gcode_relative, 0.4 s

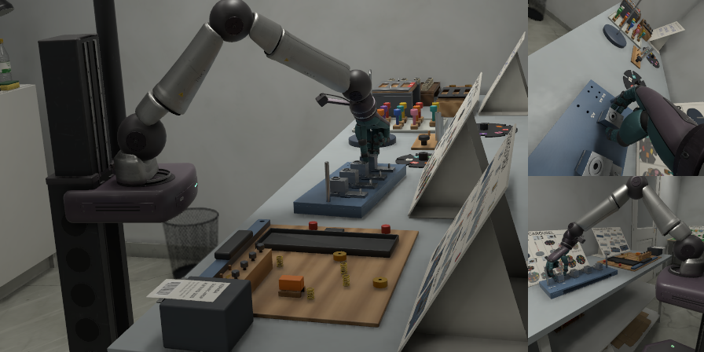R 577 277 66, 3 1 -100, 23 97 1, 36, tips 15 21 124, 23 72 125, 6 73 125, -10 41 64, -22 40 58. Base. Camera 717 -1793 568, -19 95 -25, 98 18 -6

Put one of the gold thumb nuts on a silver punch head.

G91 G1 X1.9 Y-14.0 Z29.7 A0.4 B0.3 C-2.0 S36.3
M100 (ring) 0.0 0.0 1.2
M100 (little) 0.9 -0.5 1.1
